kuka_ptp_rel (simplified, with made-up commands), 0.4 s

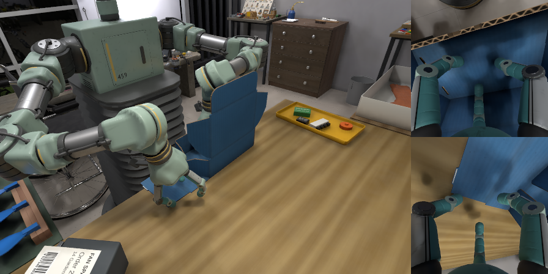R joints 71 37 -67 94 -128 106 111, 534 -148 27, 2 31 -95, 3 95 31, 68, tips 0 -40 146, 37 21 146, -37 21 147. L joints 83 20 -88 103 -132 111 152, 460 40 17, 0 0 -100, -28 96 0, 59, tips 0 37 146, 35 -18 146, -31 -20 145. Torso joints 265. Base. Camera 904 -401 485, -61 56 -56, 70 71 -5

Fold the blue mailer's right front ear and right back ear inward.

R: PTP_REL {A1 1.19, A2 0.50, A3 0.29, A4 2.03, A5 0.35, A6 1.40, A7 1.19}
R: GRIP(73.9)
R: SET_thumb({thumb_x 0.0, thumb_y -2.1, thumb_z 0.0})
L: PTP_REL {A1 2.60, A2 1.26, A3 0.86, A4 1.07, A5 1.90, A6 1.63, A7 -1.71}
L: GRIP(0.0)
L: SET_thumb({thumb_x 0.0, thumb_y -31.1, thumb_z -11.7})
L: SET_index({index_x -35.7, index_y 20.6, index_z -17.5})
L: SET_middle({middle_x 35.6, middle_y 20.0, middle_z -16.7})
